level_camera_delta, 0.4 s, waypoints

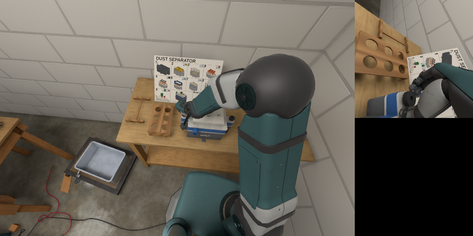R 38 673 445, 20 97 17, -63 0 78, 38, tips 15 21 125, 21 73 125, 4 74 125. Base. Head 21 58. Camera 826, 0 85 53, 100 0 0

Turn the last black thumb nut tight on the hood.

R500500499500499500494t500506500i500495500m500495500 B500500500 E499500
